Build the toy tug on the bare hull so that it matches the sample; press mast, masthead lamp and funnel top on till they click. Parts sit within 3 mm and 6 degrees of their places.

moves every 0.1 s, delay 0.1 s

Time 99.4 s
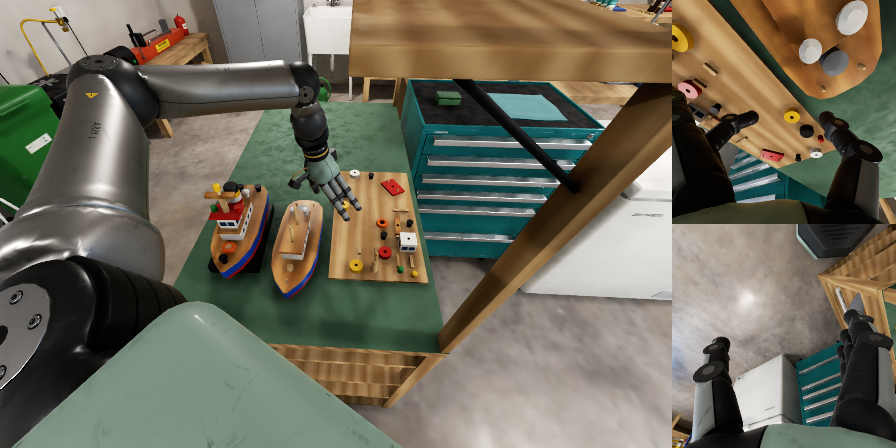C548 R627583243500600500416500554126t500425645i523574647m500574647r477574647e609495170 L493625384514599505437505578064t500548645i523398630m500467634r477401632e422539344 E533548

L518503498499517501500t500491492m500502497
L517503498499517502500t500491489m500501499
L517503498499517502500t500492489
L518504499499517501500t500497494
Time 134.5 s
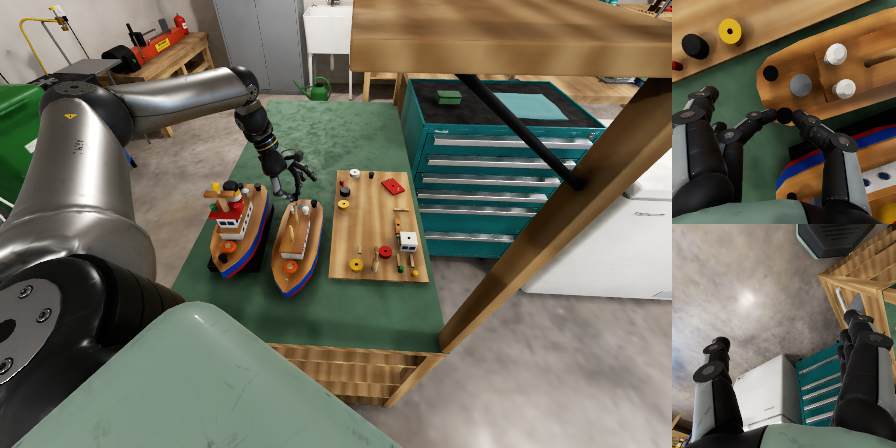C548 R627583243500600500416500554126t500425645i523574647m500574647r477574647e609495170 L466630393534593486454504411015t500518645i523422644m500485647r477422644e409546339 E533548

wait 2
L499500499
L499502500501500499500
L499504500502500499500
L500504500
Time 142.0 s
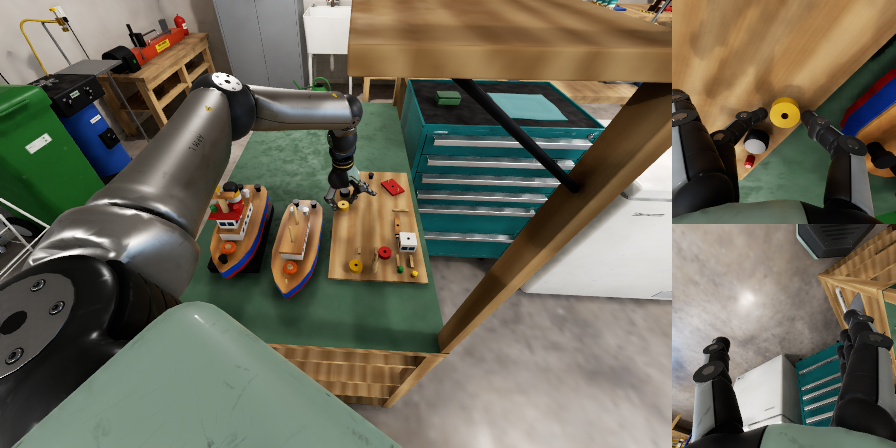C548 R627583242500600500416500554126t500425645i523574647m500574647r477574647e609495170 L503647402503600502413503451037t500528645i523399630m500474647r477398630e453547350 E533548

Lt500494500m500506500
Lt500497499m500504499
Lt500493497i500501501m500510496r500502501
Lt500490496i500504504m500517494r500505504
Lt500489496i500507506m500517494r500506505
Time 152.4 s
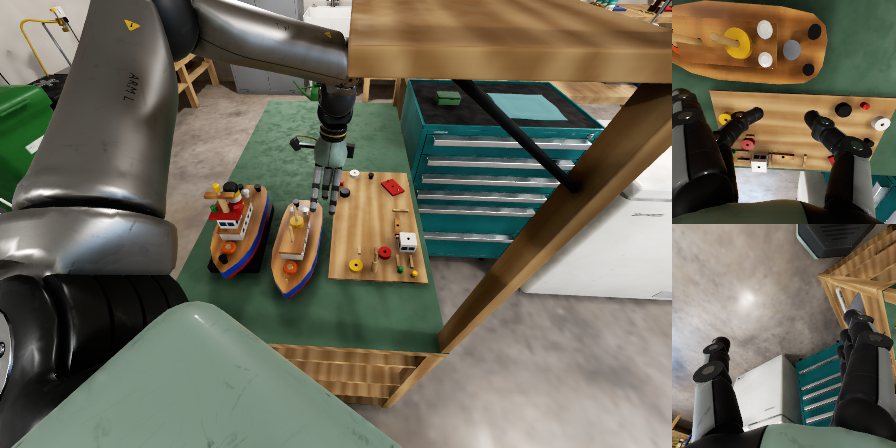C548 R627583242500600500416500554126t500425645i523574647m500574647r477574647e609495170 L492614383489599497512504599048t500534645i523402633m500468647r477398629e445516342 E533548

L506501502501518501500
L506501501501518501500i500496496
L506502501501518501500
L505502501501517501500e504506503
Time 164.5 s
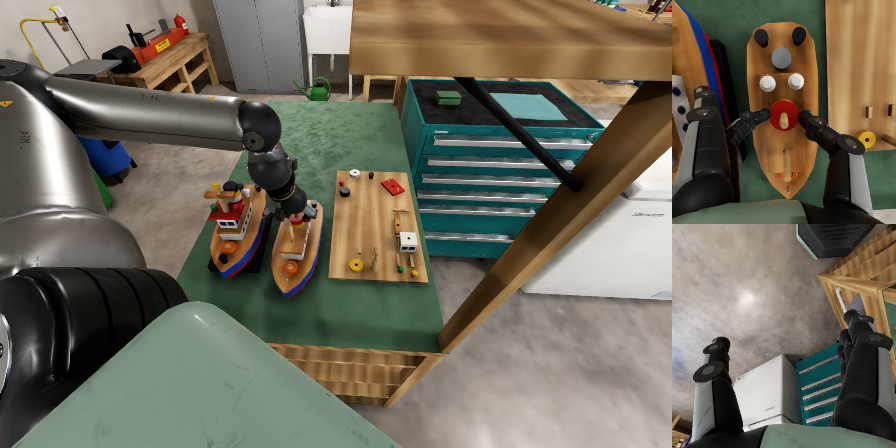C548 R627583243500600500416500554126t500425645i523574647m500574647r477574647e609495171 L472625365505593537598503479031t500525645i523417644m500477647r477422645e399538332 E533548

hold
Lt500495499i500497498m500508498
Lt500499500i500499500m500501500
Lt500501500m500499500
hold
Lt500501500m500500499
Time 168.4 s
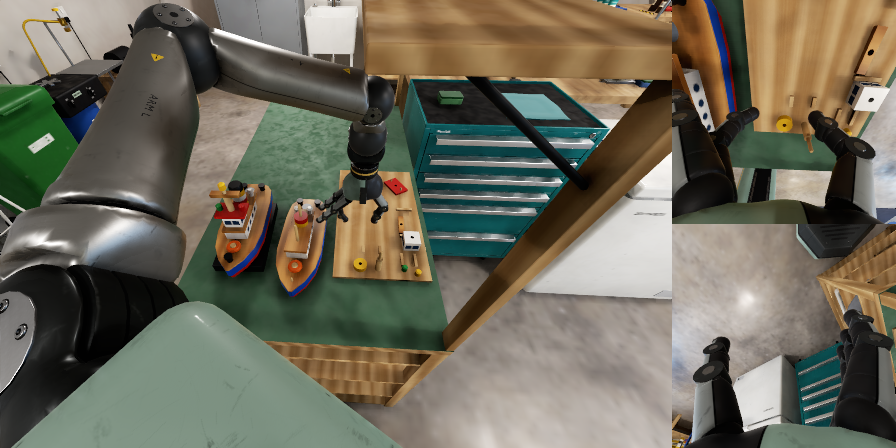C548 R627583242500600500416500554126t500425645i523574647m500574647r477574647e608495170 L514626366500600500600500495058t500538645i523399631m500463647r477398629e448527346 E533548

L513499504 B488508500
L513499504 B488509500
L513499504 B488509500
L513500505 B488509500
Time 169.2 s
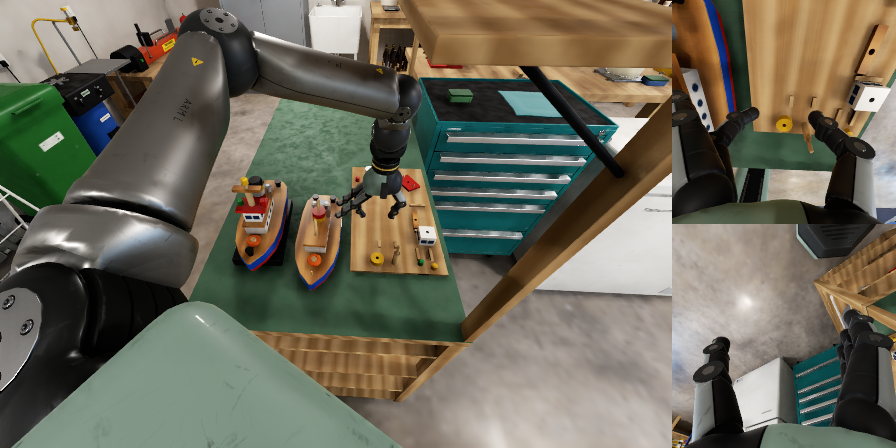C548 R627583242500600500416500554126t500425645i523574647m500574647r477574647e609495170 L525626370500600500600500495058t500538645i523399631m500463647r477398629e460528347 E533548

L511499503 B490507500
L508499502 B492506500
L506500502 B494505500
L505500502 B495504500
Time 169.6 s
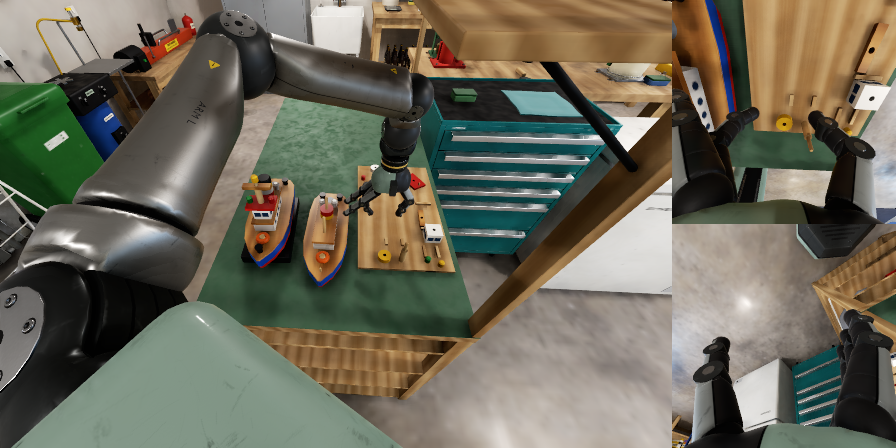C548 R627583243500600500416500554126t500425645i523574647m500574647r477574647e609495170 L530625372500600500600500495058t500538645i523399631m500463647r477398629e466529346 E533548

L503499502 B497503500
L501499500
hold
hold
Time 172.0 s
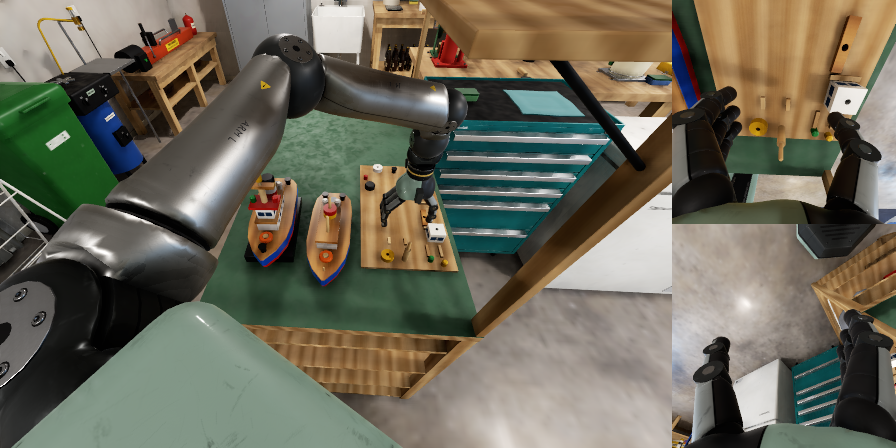C548 R627583242500600500416500554126t500425645i523574647m500574647r477574647e609495170 L548631371499600500600501495101t500561646i523441647m500442647r477442647e484534342 E533548

L539507496t500494499i500511500m500511500r500511500
L530506496t500493499i500511500m500511500r500511500
L522505497t500492500i500511500m500511500r500511500
L513504498t500491500i500510500m500504500r500505500
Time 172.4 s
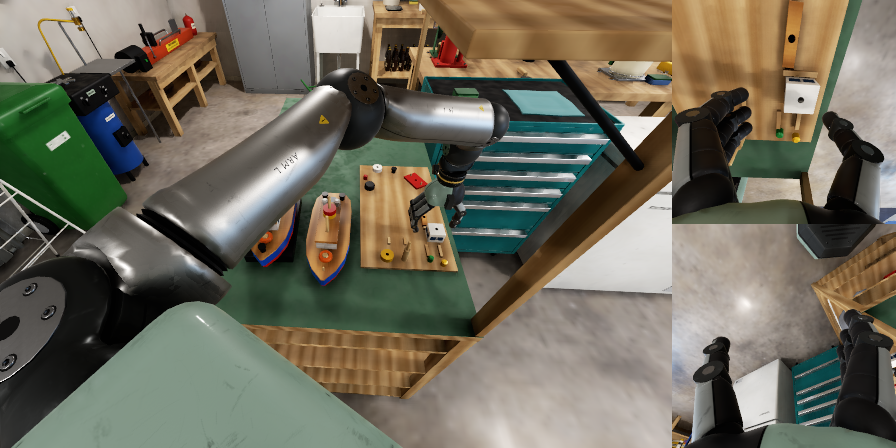C548 R626584242500600500416500554126t500425645i523574647m500574647r477574647e608495170 L565634370500600500600500494082t500555645i523454647m500455647r477455647e503541333 E533548

L505503499t500490500i500505500m500505500r500505500
L501501499t500490500i500504500m500504500r500504500
Lt500490500
Lt500499500i500503500
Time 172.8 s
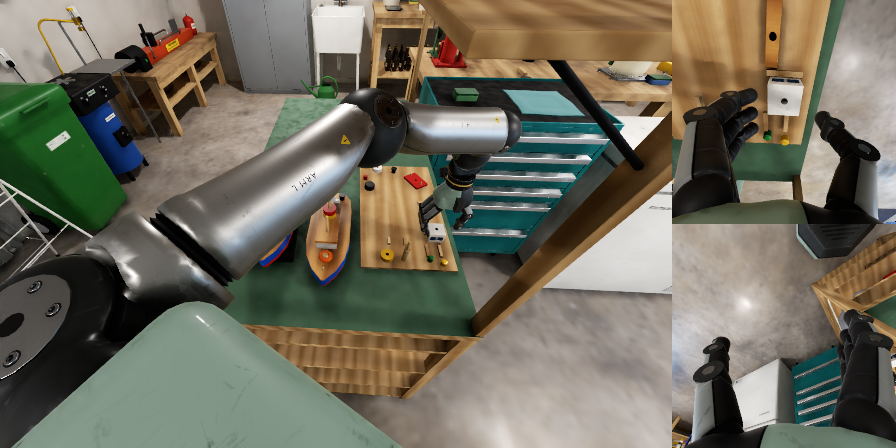C548 R626583242500600500416500554126t500425645i523574647m500574647r477574647e608495170 L569636370500600500600500494065t500545645i523462647m500462647r477462647e508544329 E533548

Lt500500499i500501500
Lt500498500
Lt500498500i500501500m500501500r500501500
L496499500t500494499i500503499m500503499r500503499
L496500500t500498500i500500499m500500499r500501500
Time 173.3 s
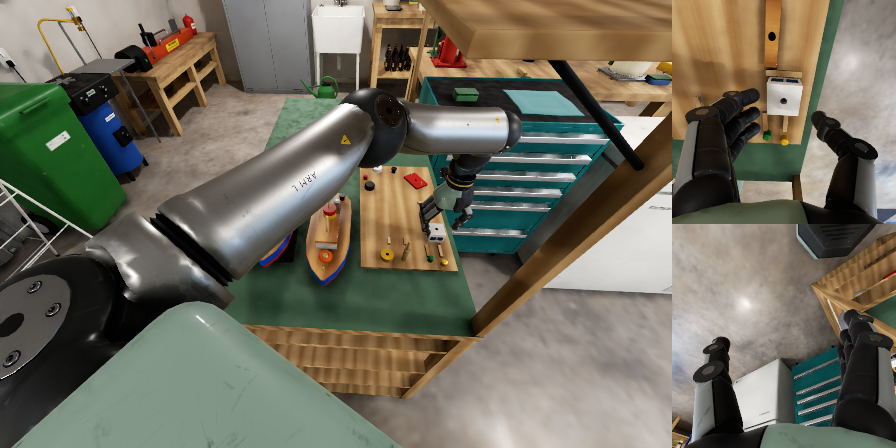C548 R626584242500600500416500554126t500425645i523574647m500574647r477574647e608495170 L569636370500600500600500494058t500540645i523465647m500464647r477464647e508544329 E533548

Lt500498500i500499500m500499500r500499500
Lr500499500
Lt500499500
hold
L498501500
L498503502
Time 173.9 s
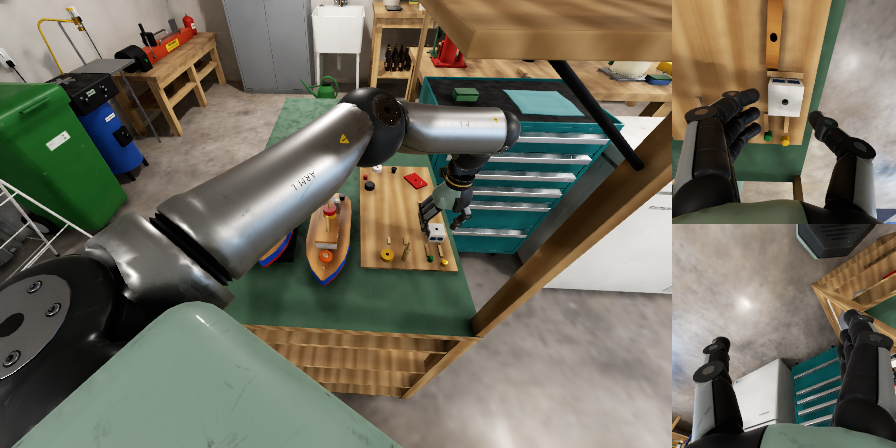C548 R626584242500600500416500554126t500425645i523574647m500574647r477574647e609495170 L569636370500600500600500494056t500538645i523464647m500464647r477465646e508544329 E533548

L498507503
L498510503
L498511501
L498509500
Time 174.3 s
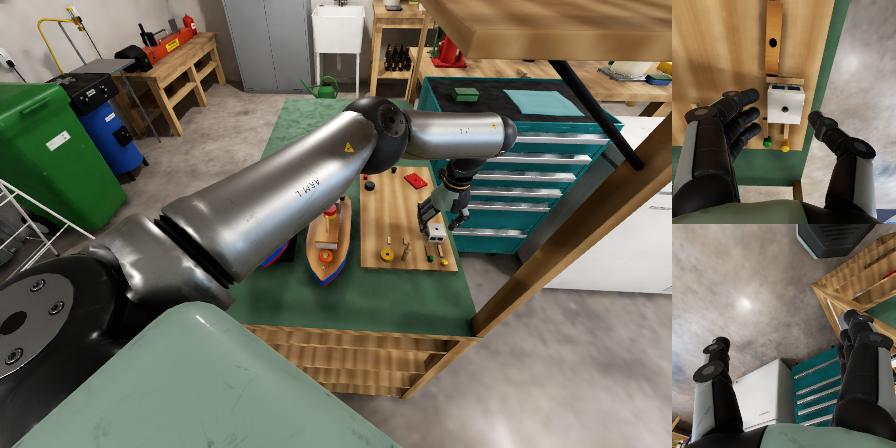C548 R626583242500600500416500554126t500425645i523574647m500574647r477574647e609495170 L569639371500600500600500494056t500538645i523464647m500464647r477465646e509547328 E533548

L497507499
L497505499
hold
L498500499
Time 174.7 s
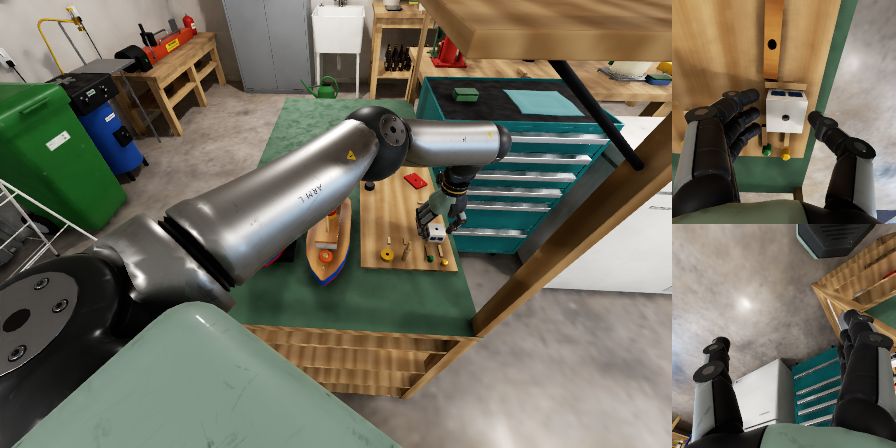C548 R626583242500600500416500554126t500425645i523574647m500574647r477574647e609495170 L569643372500600500600500494056t500538645i523464647m500464647r477465646e510550328 E533548

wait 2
Li500501500m500501500r500501500
Lt500496500i500504500m500505500r500504500
L498499500t500495500i500505500r500505500
Li500505500m500505500r500505500
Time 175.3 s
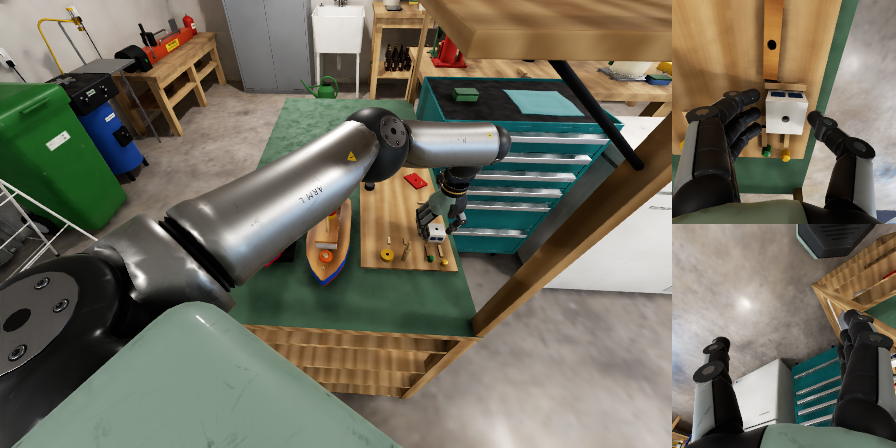C548 R626583242500600500416500554126t500425645i523574647m500574647r477574647e609495170 L569643372500600500600500494053t500536645i523466647m500466647r477466647e510550328 E533548

L498500499t500495500i500505500m500505500r500505500
Lt500495500i500505500m500506500r500505500
Lt500495500i500505500m500506500r500505500
Lt500499500i500505500m500506500r500505500
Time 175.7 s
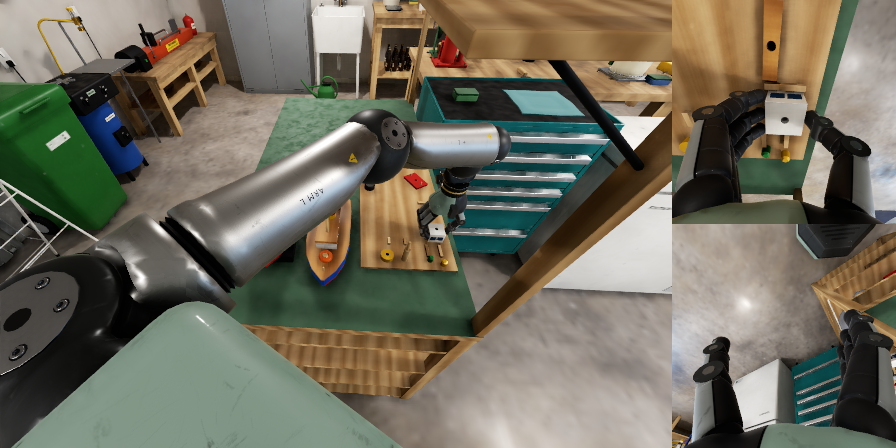C548 R626583242500600500416500554126t500425645i523574647m500574647r477574647e609495170 L569644372500600500600500494041t500532645i523472647m500473647r477473647e510550327 E533548

Lt500498500i500501500m500501500r500501500
Lt500492498i500503499m500503498r500503499
Lt500485496i500505498m500506498r500505498
Lt500483495i500507498m500508498r500507498
hold
Lt500485496i500508498m500509498r500508498
hold
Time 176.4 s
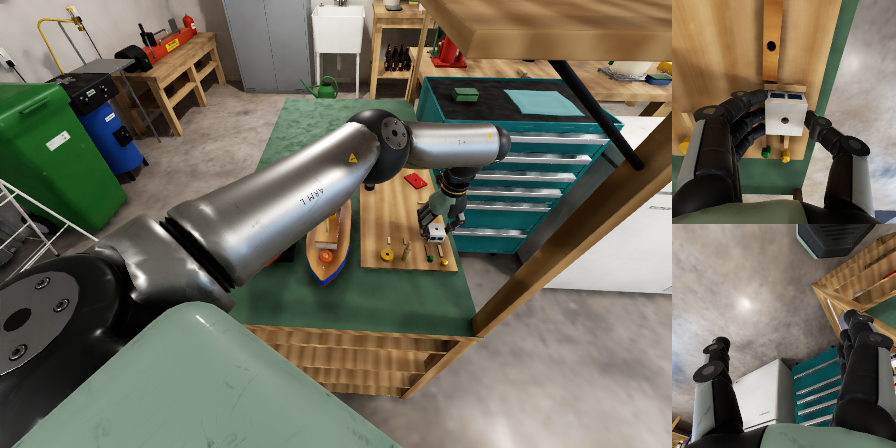C548 R626583242500600500416500554126t500425645i523574647m500574647r477574647e608495170 L569644372500600500600500494039t500530644i523473646m500473647r477473646e510550327 E533548

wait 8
L495493500
L492486501
L481480505
L467477508
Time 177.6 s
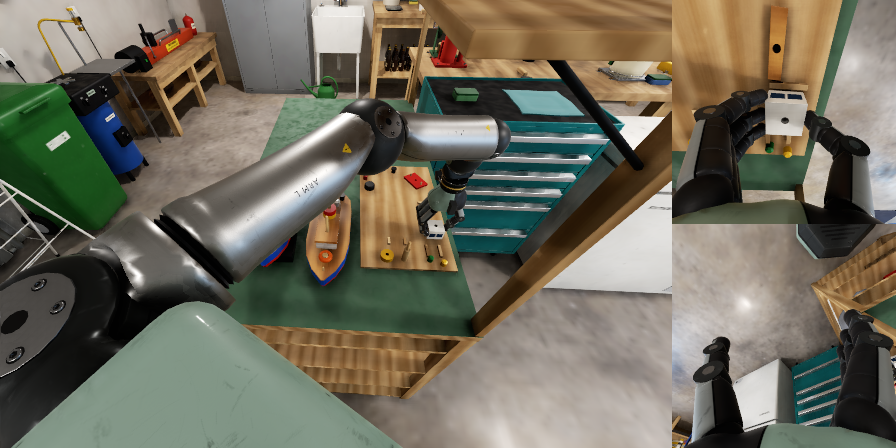C548 R626584242500600500416500554126t500425645i523574647m500574647r477574647e608495170 L567640373500600500600500494039t500530644i523473646m500473647r477473646e508548329 E533548

L457474510500500500500
L453473509
L453473506
L453473503
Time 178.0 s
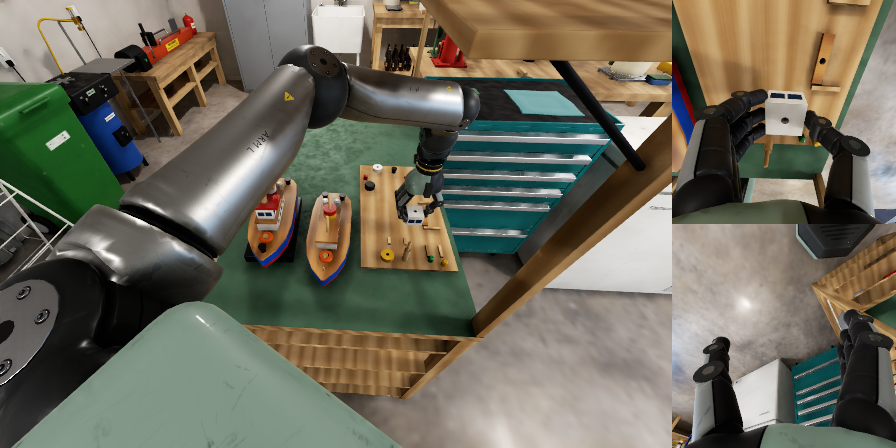C548 R627583242500600500416500554126t500425645i523574647m500574647r477574647e609495170 L546627377500600501600500494039t500530644i523473646m500473647r477473646e484533342 E533548

L454475500500501501500
L453474497
L452474494
L453474491
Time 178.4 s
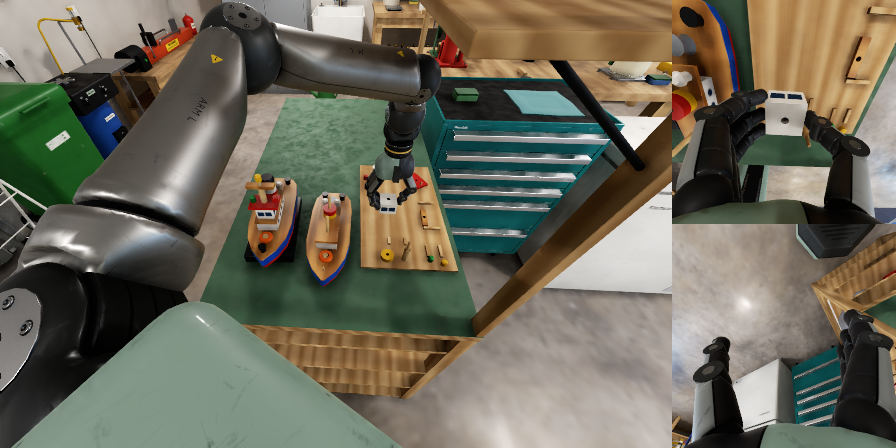C548 R627584242500600500416500554126t500425645i523574647m500574647r477574647e609495170 L529618376500600501600500493039t500530644i523473646m500473647r477473646e467526345 E533548

L454475487499501500500e456481496
L455475484e457476490
L456476481e458481489
L458476478e459486488
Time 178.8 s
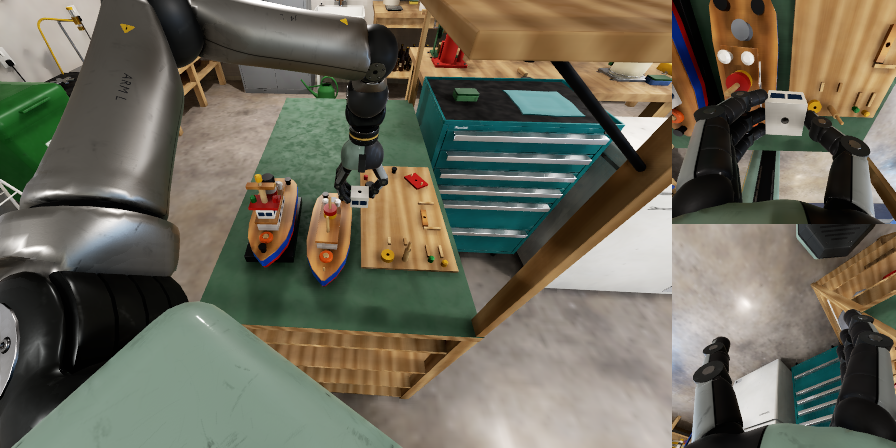C548 R627584242500600500416500554126t500425645i523574647m500574647r477574647e609495170 L507606369501600501600499492039t500530644i523473646m500473647r477473646e440516342 E533548

L459480476500500501500e461485484
L461485474e463491484
L474500481499501501500e476502493
L489519492e493509503
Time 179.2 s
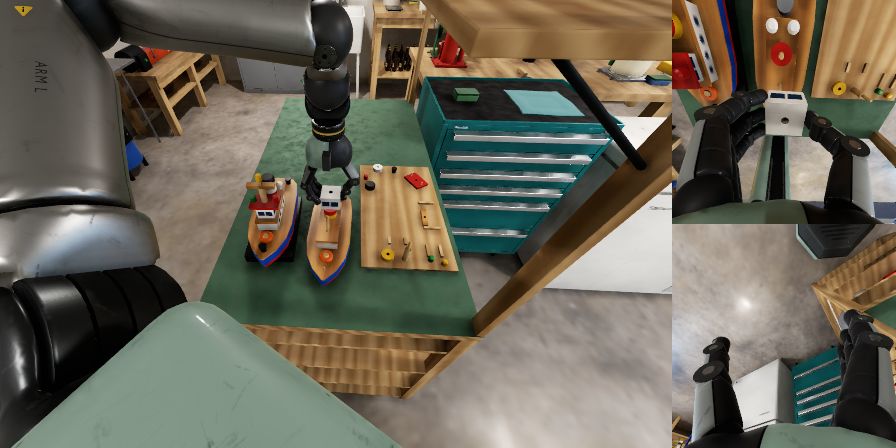C548 R627583243500600500416500554126t500425645i523574647m500574647r477574647e609495171 L493600359501600501600500492039t500530644i523473646m500473647r477473646e426512337 E533548

L498524499
L501516500
L500507499
hold
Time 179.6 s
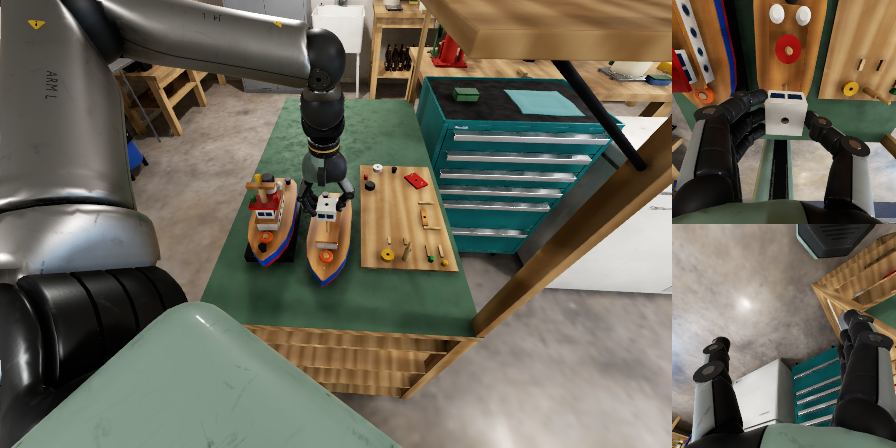C548 R627583243500600500416500554126t500425645i523574647m500574647r477574647e609495170 L492608358499600500600501491039t500530644i523473646m500473647r477473646e424516338 E533548

hold
hold
hold
hold
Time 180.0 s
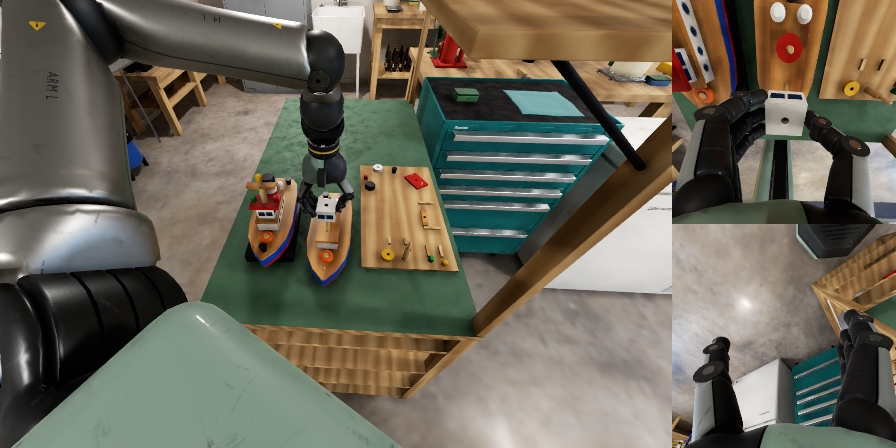C548 R627583243500600500416500554126t500425645i523574647m500574647r477574647e609495170 L492608359500600500600500491039t500530644i523473646m500473647r477473646e425516338 E533548

hold
L501500499
hold
hold
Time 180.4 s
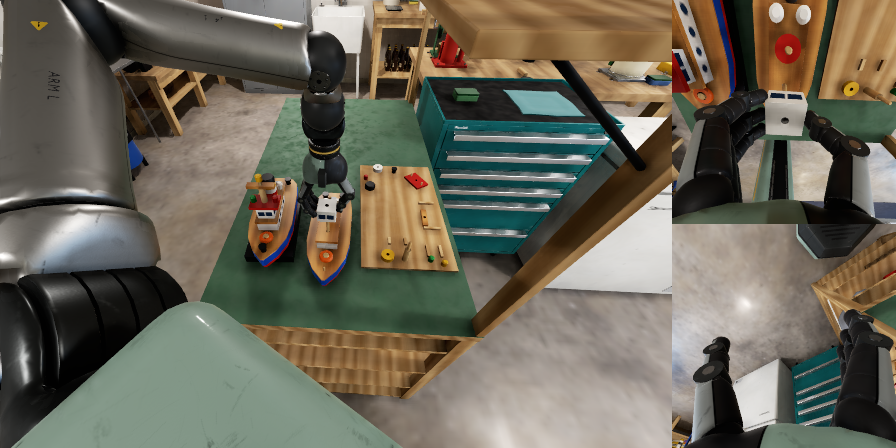C548 R627583243500600500416500554126t500425645i523574647m500574647r477574647e609495170 L492608358500600500600500491039t500530644i523473646m500473647r477473646e425516338 E533548

hold
L499500501
L499501502
L499503503
L499503503
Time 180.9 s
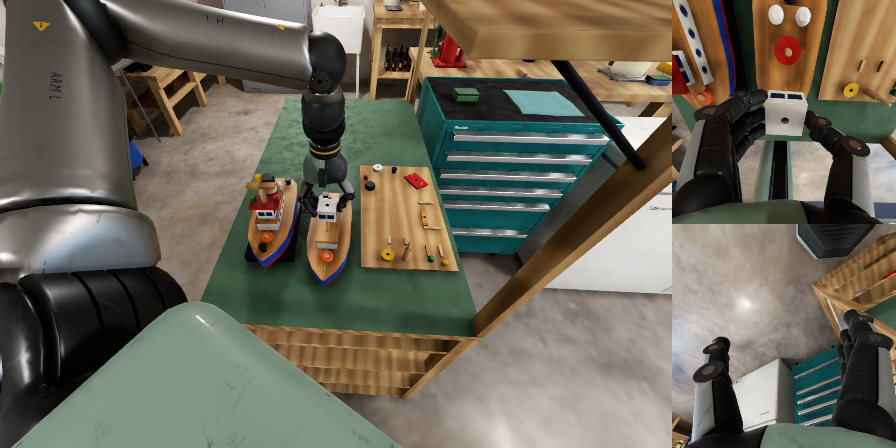C548 R627583243500600500416500554126t500425645i523574647m500574647r477574647e609495170 L492609359500600500600500491039t500530644i523473646m500473647r477473646e425516338 E533548

L499503502
L499504500
L499505499
L499505499
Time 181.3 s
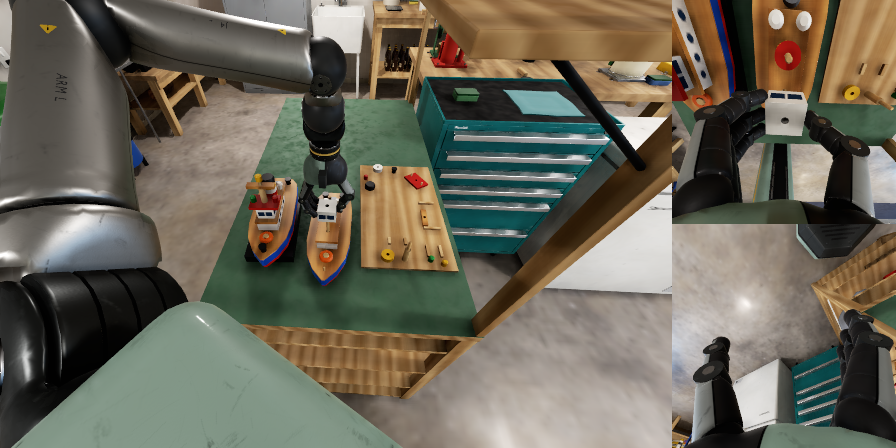C548 R627583243500600500416500554126t500425645i523574647m500574647r477574647e609495170 L492611360500600500600500491039t500530644i523473646m500473647r477473646e426517339 E533548

L499505499
hold
hold
L500499499
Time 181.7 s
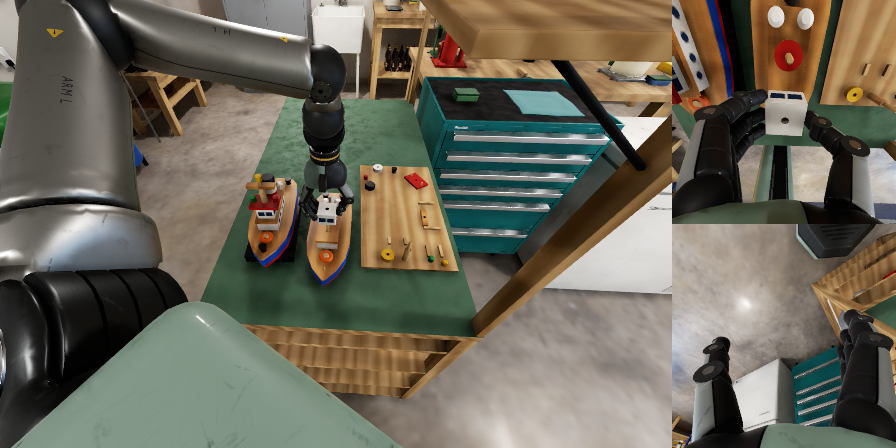C548 R627583243500600500416500554126t500425645i523574647m500574647r477574647e609495170 L492613360500600500600500491039t500530644i523473646m500473647r477473646e426518339 E533548

hold
hold
L499505500
L499512500
L499519499
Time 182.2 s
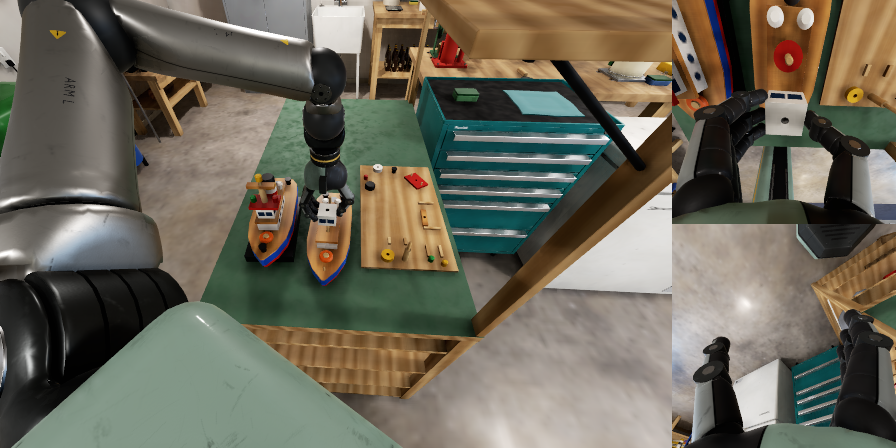C548 R627583243500600500416500554126t500425645i523574647m500574647r477574647e609495171 L492615360499600500600501491039t500530644i523473646m500473647r477473646e426519340 E533548

L499524499
L499521499
L500514499501500499500
L499507499
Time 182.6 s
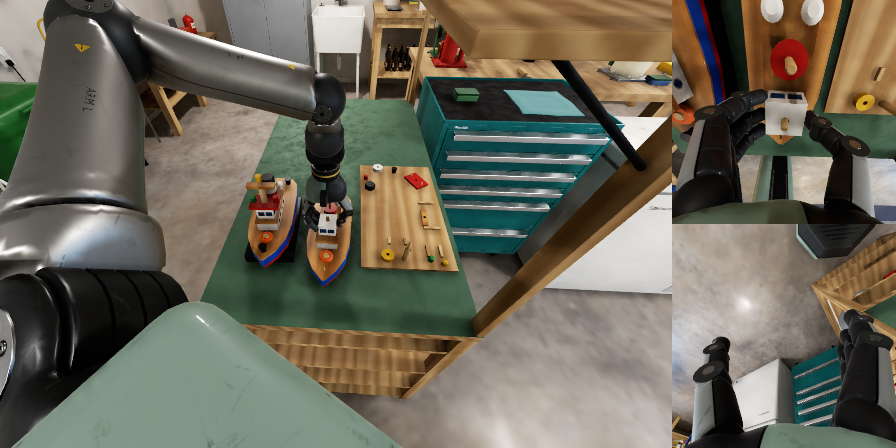C548 R627583243500600500416500554126t500425645i523574647m500574647r477574647e609495170 L492624360499600500600501491039t500530644i523473646m500473647r477473646e427523342 E533548

hold
hold
hold
Lt500490498i500505499m500506499r500505499
Lt500498500i500501500m500501500r500501500
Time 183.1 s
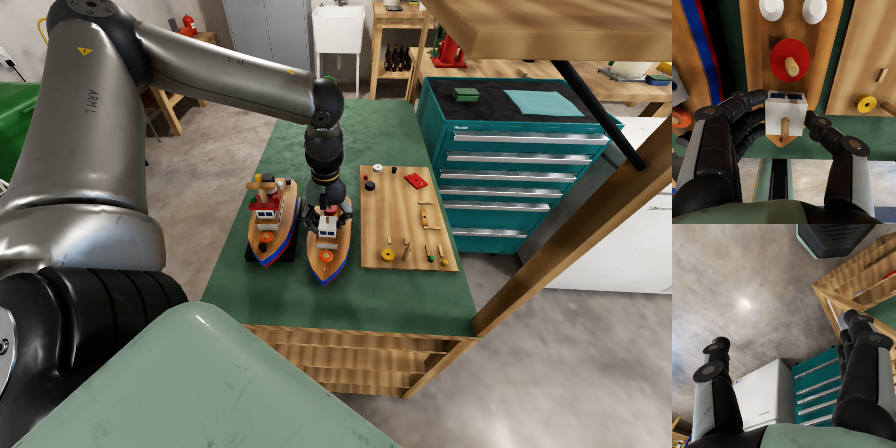C548 R627583243500600500416500554126t500425645i523574647m500574647r477574647e609495170 L492625360500600501600500491039t500530644i523473646m500473647r477473646e427524342 E533548

Lt500501500i500499500m500499500r500499500
hold
Lt500501500i500499500m500499500r500499500
Li500499500m500499500r500499500
Lt500503500i500496500m500496500r500496500
Lt500508500i500492500m500492500r500492500
Lt500511500i500489500m500489500r500489500
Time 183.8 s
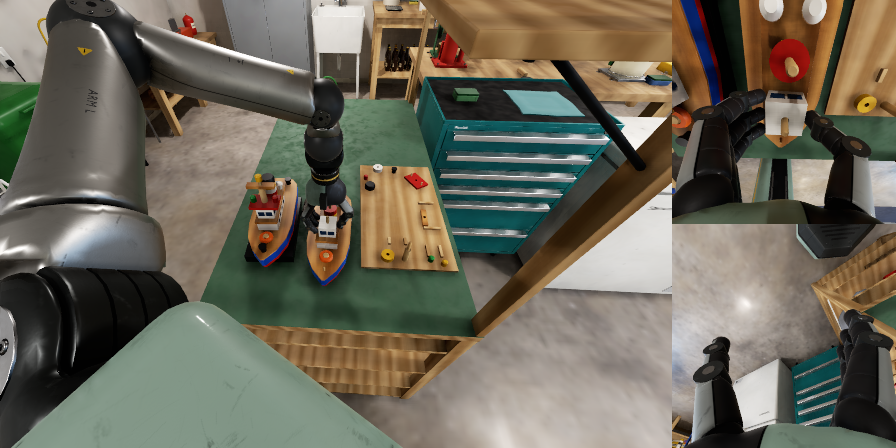C548 R627583243500600500416500554126t500425645i523574647m500574647r477574647e609495170 L492625360500600501600500491046t500533645i523470647m500470647r477470646e427524342 E533548

Lt500509500i500491500m500491500r500491500
Lt500505500r500494500
hold
L500497499
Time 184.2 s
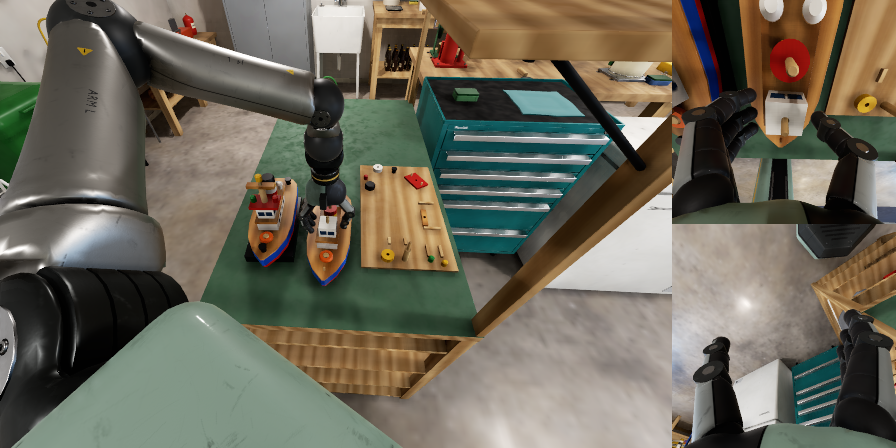C548 R627583243500600500416500554126t500425645i523574647m500574647r477574647e609495170 L492625360500600501600500491064t500542645i523460647m500460647r477461646e427524342 E533548

L500488499m500499500
L500477498
L501464494
L502455488
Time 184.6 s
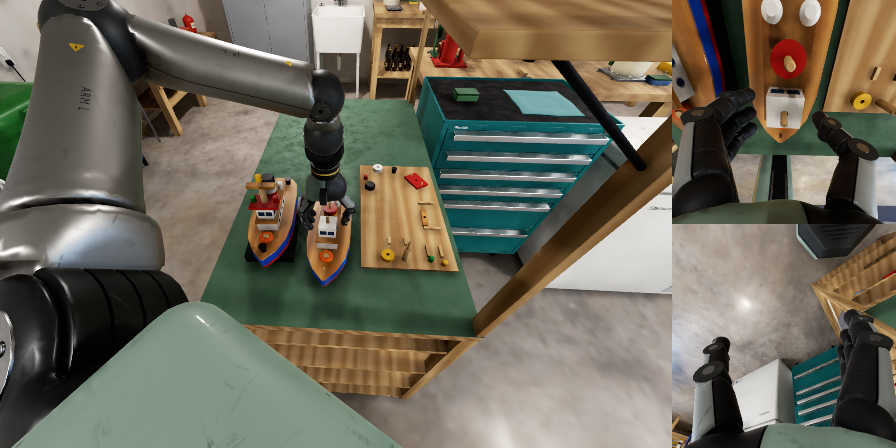C548 R627583242500600500416500554126t500425645i523574647m500574647r477574647e609495170 L492620360500600501600500491065t500542645i523460647m500460647r477460646e426522341 E533548

L504451483
L506451479499500501500e504470486
L506452477e506465483
L506455476e505465480
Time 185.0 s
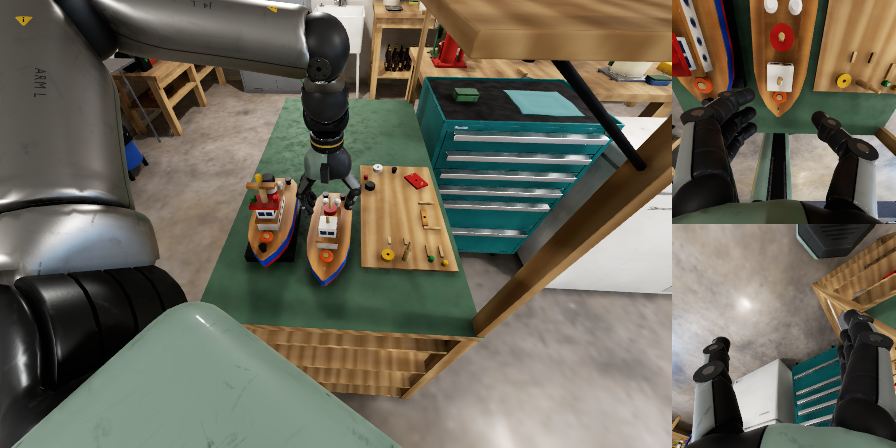C548 R627583243500600500416500554126t500425645i523574647m500574647r477574647e609495170 L494600354500600501600500491065t500542645i523460647m500459647r477460646e425512336 E533548

L506463479e505471482
L504472483e505481487
L502484488
L501493493
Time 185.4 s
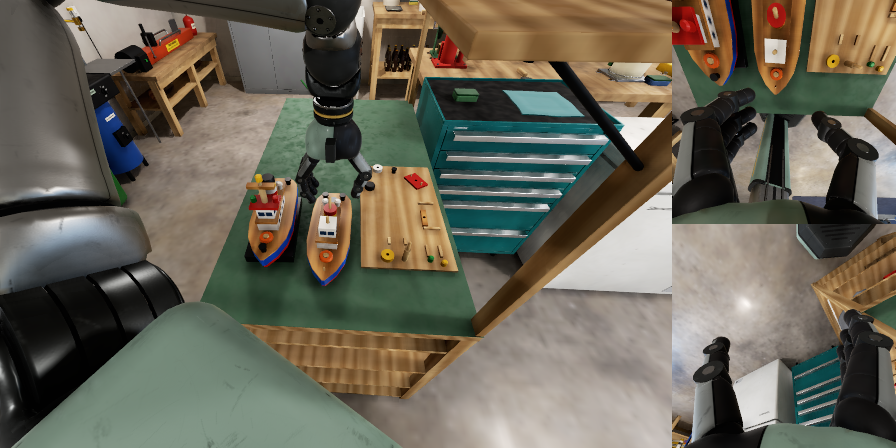C548 R627584243500600500416500554126t500425645i523574647m500574647r477574647e609495171 L497583345500600501600500491065t500542645i523460647m500459647r477460646e426500329 E533548

hold
hold
L499499499
hold
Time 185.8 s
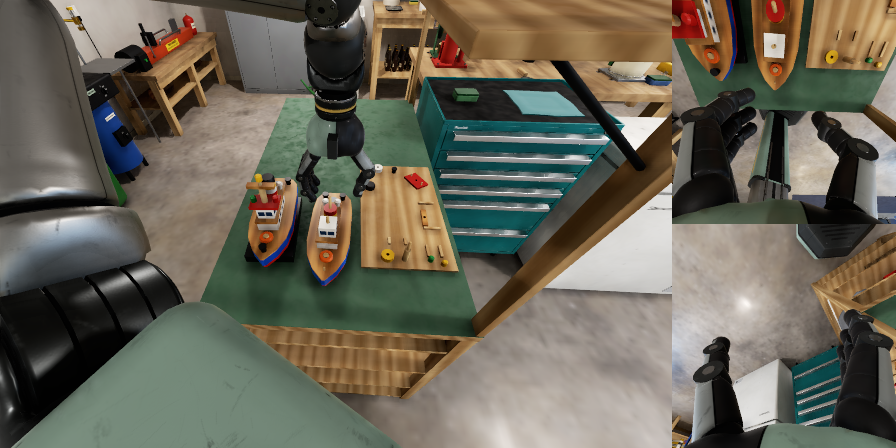C548 R627583243500600500416500554126t500425645i523574647m500574647r477574647e609495171 L498582343500600500600500491065t500542645i523460647m500459647r477460646e426499328 E533548

hold
hold
hold
L498499499
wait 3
B498501498
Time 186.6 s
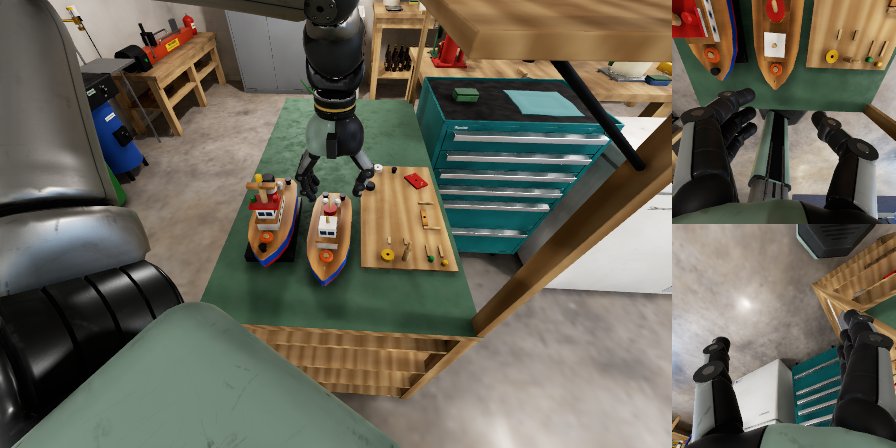C548 R627583243500600500416500554126t500425645i523574647m500574647r477574647e609495171 L497581343500600500600500491065t500542645i523460647m500459647r477460646e426499328 E533548

B495505493
B490509486
B485513480
B480518474
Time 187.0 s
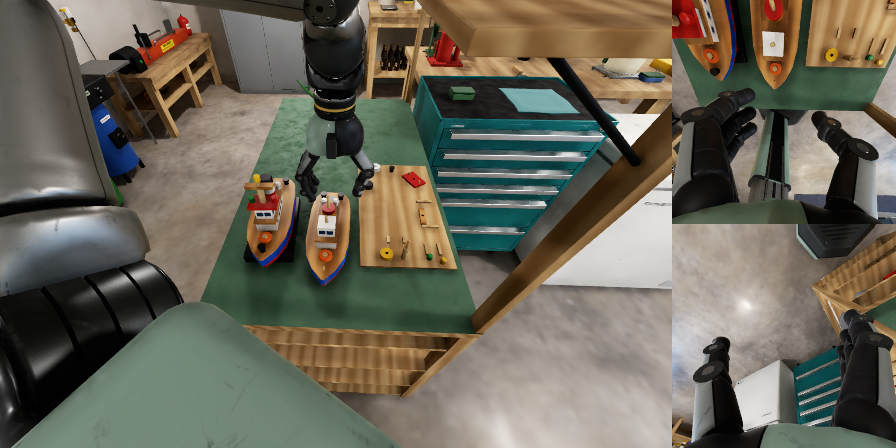C548 R627584242500600500416500554126t500425645i523574647m500574647r477574647e608495170 L497581343499600500600501491065t500542645i523460647m500459647r477460646e425499327 E533548

B476523467
B473526462
B468530456
B465533451
